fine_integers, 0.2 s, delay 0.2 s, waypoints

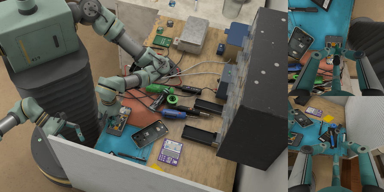R 411 -30 141, 71 50 -50, 49 -86 -15, 36, tips 0 -26 146, 23 13 147, -22 12 146. L 348 147 96, 0 0 -100, -23 -97 0, 7, tips 0 14 146, 10 -5 147, -8 -3 146. Base. Camera 1015 -79 1259, -50 29 -82, 48 87 1
41102,-2998,14130,-23775,-5285,-12944,3550,0,-2593,14647,2282,1315,14679,-2167,1245,14615,34781,14725,9596,31178,-3670,-32,663,0,1403,14611,985,-471,14696,-832,-345,14609,0,0,0

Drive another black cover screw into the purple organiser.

41133,-2994,14109,-23775,-5288,-12946,3574,0,-2535,14609,2228,1325,14621,-2092,1240,14591,34631,14770,9178,31051,4525,-12,2416,0,-1699,12508,-1665,1683,12289,1629,1705,12345,-50,30,2
